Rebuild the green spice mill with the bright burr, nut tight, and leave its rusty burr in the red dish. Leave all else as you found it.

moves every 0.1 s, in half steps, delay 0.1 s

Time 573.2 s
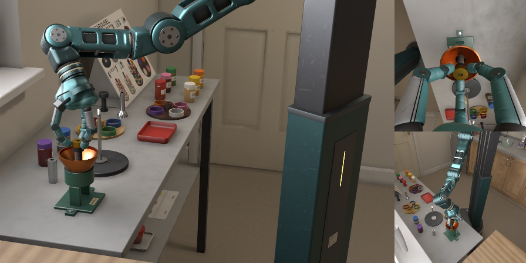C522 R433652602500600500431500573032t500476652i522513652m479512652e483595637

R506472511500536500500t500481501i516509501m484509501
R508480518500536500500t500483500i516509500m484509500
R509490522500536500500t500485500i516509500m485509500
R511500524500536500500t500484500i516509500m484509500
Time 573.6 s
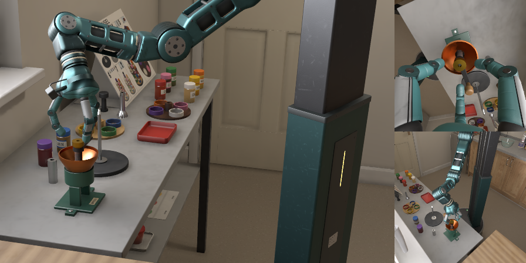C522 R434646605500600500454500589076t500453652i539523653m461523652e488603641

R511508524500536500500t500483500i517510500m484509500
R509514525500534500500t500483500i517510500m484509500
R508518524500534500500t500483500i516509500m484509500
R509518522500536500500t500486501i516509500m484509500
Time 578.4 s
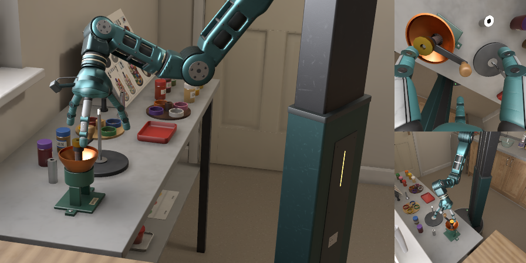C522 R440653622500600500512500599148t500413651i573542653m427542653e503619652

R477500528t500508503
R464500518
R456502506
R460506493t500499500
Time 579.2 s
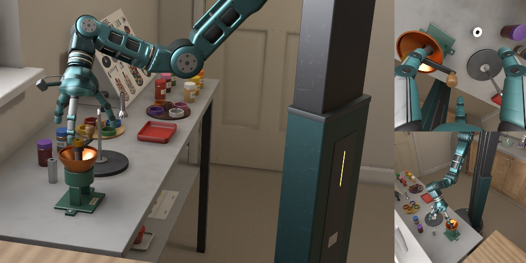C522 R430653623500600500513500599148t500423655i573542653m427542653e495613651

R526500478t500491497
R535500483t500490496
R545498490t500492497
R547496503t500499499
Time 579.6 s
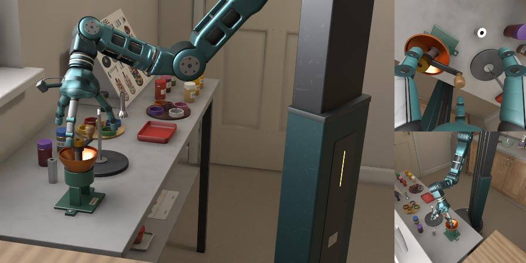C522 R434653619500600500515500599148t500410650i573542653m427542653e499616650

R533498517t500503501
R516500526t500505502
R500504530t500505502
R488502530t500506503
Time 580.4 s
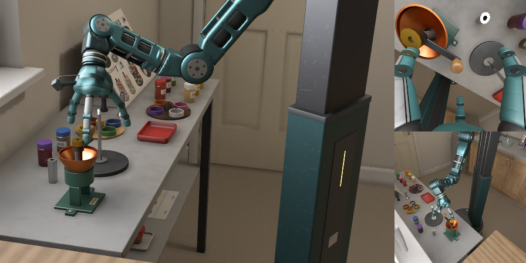C522 R439652625502600499506501600148t500415652i573542653m427542653e499616653

R440502491t500506502
R457508473t500497499
R489504465t500493498
R516498468t500494498
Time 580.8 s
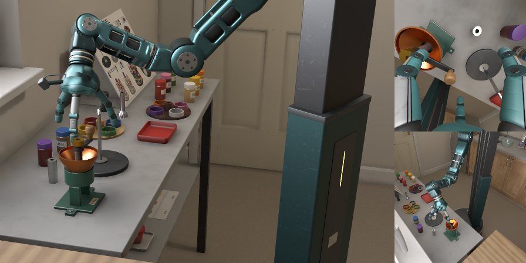C522 R430653623501600500511500599148t500421654i573542653m427542653e495613651

R532494481t500494498
R538496489t500494498
R541498497t500498499
R537500507t500503501
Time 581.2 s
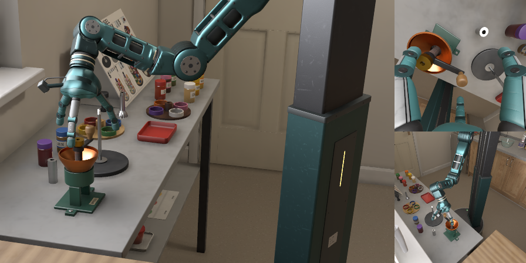C522 R435652619500600500514500599148t500410650i573542653m427542653e499616650

R529502519t500506502
R518502528t500507503
R504502531t500508503
R491500533t500508503
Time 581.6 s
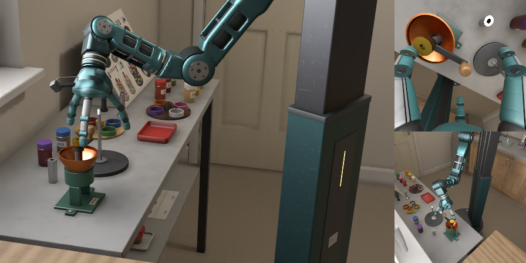C522 R440652622500600500512500599148t500411650i573542653m427542653e503619652

R477500528t500509503
R464500521t500508503
R455500510
R449504499
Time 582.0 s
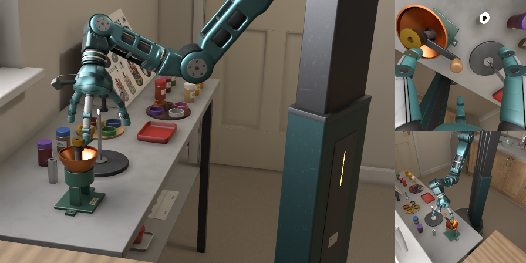C522 R438652626500600499509501600148t500422654i573542653m427542653e499616653

R463506481t500497500
R479500472t500494499
R502498472t500493498
R515496475t500494498
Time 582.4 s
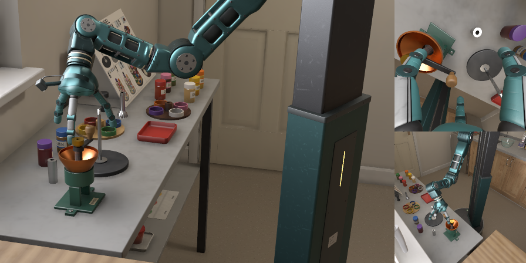C522 R430653623501600500513500599148t500420655i573542653m427542653e495613651

R515498484t500494497
Rt500494497
Rt500497498
Rt500498499
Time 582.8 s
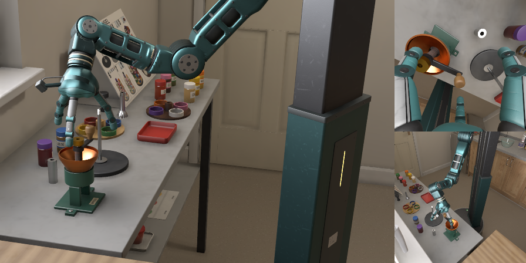C522 R431653620500600500514500599148t500414652i573542653m427542653e496614650

hold
Rt500501500
Rt500502501
R509500503t500503501
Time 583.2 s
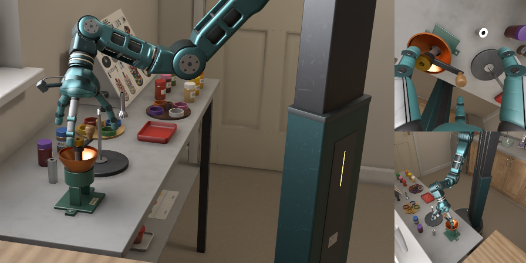C522 R432652620500600500514500599148t500413651i573542653m427542653e496614650

R520500499
R531500499t500504502
R535500503
R533500512t500507503
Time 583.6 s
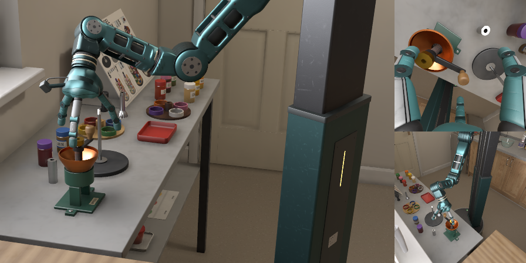C522 R436652619500600500514500599148t500410650i573542653m427542653e500617650

R525500523t500509504
R511500529t500509503
R497502533
R483502530t500506502
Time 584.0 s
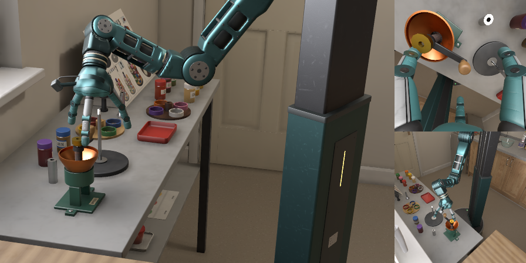C522 R440652623500600500512500599148t500417653i573542653m427542653e502619652

R471500522t500502501
R466500510t500499500
R469502498t500496499
R471500490t500495498
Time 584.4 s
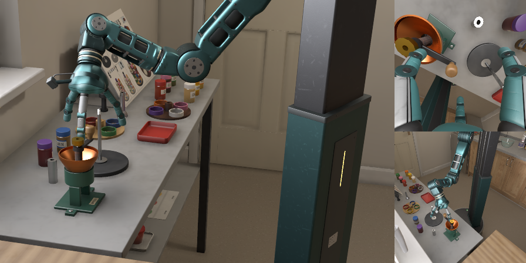C522 R435652626501600500512500599148t500423655i573542653m427542653e498616653

R480498481t500492497
R492498473t500492497
R506500470t500493497
R517500470t500495498
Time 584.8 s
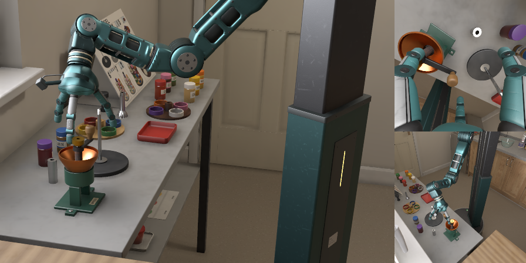C522 R431652621500600500514500599148t500414652i573542653m427542653e496613651

R524498468
R522498474t500500501
R511500485t500503501
hold
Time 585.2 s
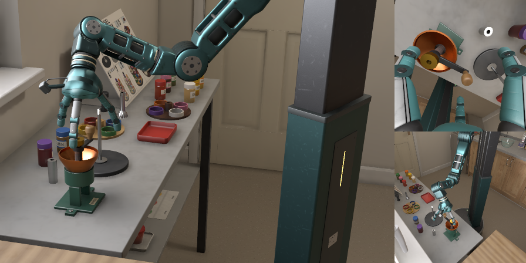C522 R435652616500600500513500599148t500412651i573542653m427542653e498615648

Rt500503501
hold
hold
hold
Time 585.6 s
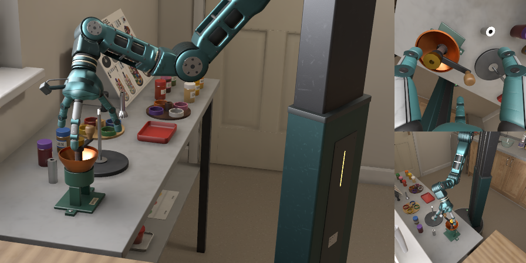C522 R435652616500600500513500599148t500416652i573542653m427542653e498615648

R501498501
hold
hold
R498500490500504500500t500502500i498499500m502499500
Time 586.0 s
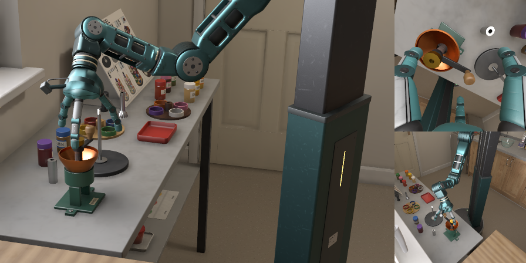C522 R435652616500600500513500599148t500416653i573542653m427542653e498615648

R497500480500508500500t500508500i493496500m507496500
R496500475500510500500t500512500i490494500m510494500
R498500470500512500500t500511500i491495499m509495499
R498498473500512500500t500508500i492495499m508495499
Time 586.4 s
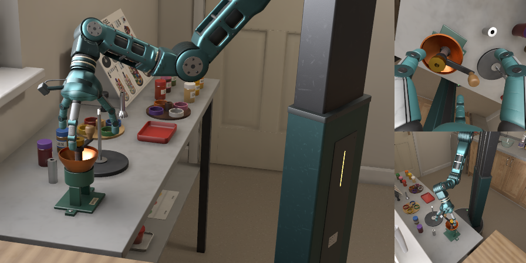C522 R434652611500600500520500598129t500428653i563536653m437537653e498614646

R496498475500510500500t500505499i491495499m509495499
R496500477500508500500t500504500i490494500m510494500
R498500482500508500500t500506500i490494500m511494500
R498498482499508501500t500507500i489494500m511494500
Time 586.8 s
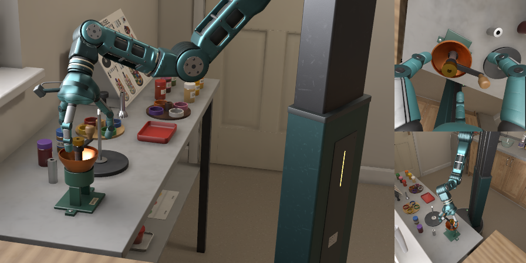C522 R434652606501600500527500596107t500434653i552530652m448530652e498614643

R498498484499506501500t500508500i490494500m511494500
R498500487500504500500t500508500i490494500m511494500
R498500490500504500500t500508500i490494500m511494500
R500500492500504500500t500509500i490494500m510494500
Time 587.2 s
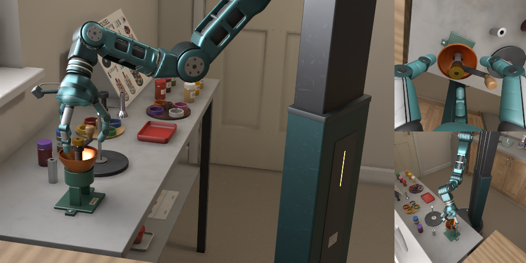C522 R433652603500600500531500595081t500444653i540523652m461523652e498613642

R500500494t500509500i490494500m510494500
Rt500511500i490494500m509495500
Rt500512500i496497500m504498500
R500500500t500512500i496498500m503498500
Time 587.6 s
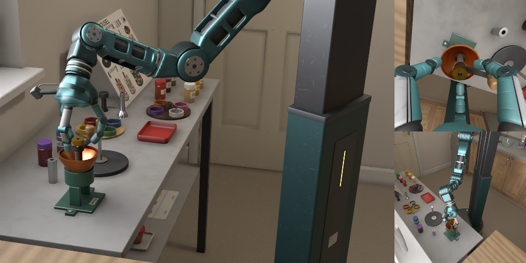C522 R433652602500600500532500595056t500457653i529517652m471517652e498613641

Rt500505500i499499500
Rt500511497i483490494m517490494
Rt500502500i499500500m501500500
Rt500507500i497499501m502499501
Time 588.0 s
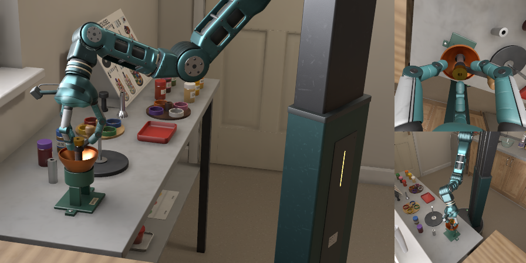C522 R433652602500600500532500595037t500468651i521512650m479512650e498613641

Rt500509501i498499502m502499502
Rt500511500i493496501m507496501
Rt500510500i496498500m504498500
Rt500504500i496498500m504498500
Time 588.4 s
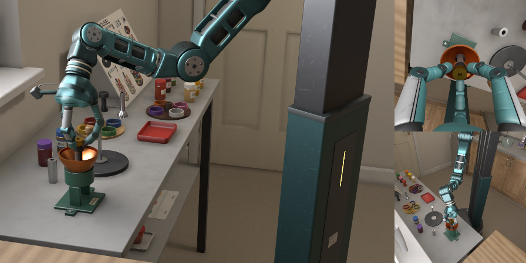C522 R433652602500600500532500595027t500477652i519511653m481511652e498613641

Rt500505498i491495496m508495496
Rt500513493i481489489m518489489
Rt500520489i473485482m526485483
R501500501500478500500t500514493i481489489m519489489
R501498501500434500500t500512494i482490490m518490490
